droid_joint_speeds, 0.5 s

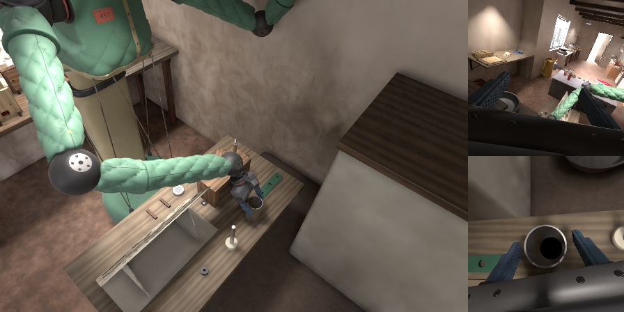R joints 68 27 -105 90 -151 56 84, 844 -26 90, 58 7 -81, 12 -99 0, 81. L joints 47 44 9 108 -70 79 -20, 702 409 856, 41 -91 -7, -91 -42 0, 110. Torso joints 880. Camera 1096 -593 1084, -35 54 -76, 79 60 6

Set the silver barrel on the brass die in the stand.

[0.00, 0.00, 0.00, 0.00, 0.01, 0.00, -0.01, 0.84, 0.00, 0.00, 0.00, 0.00, 0.00, 0.00, 0.00, 0.00, 0.000]
